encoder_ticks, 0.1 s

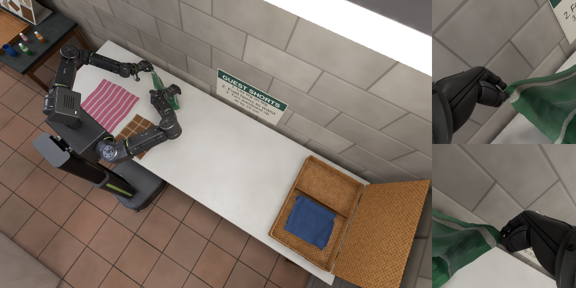R joints 101 30 -118 105 28 -63 103, 612 -81 245, 37 0 -93, 93 0 37, 0, tips 14 39 101, 17 51 106, 4 40 102, -10 42 102, -23 43 92. L joints 96 46 -112 107 25 -52 89, 621 159 246, 36 -3 -93, -93 8 -36, 0, tips 15 -42 101, 18 -49 106, 3 -39 102, -11 -40 102, -23 -42 92. Torso joints 793. Base. Camera 112 -802 1583, 28 20 -94, 65 -76 3
3198,2386,703,3248,2368,1327,3225,0,14,39,101,17,51,106,4,40,102,-10,42,102,-23,43,92,3143,2569,773,3266,2337,1460,3059,0,15,-42,101,18,-49,106,3,-39,102,-11,-40,102,-23,-42,92,793,0,0,2048

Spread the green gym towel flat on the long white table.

3245,2400,712,3265,2403,1335,3196,0,17,62,88,17,31,97,4,38,101,-10,42,102,-23,43,92,3187,2579,779,3295,2366,1430,3052,0,17,-64,87,16,-28,97,4,-37,101,-11,-40,102,-23,-42,92,795,0,0,2048
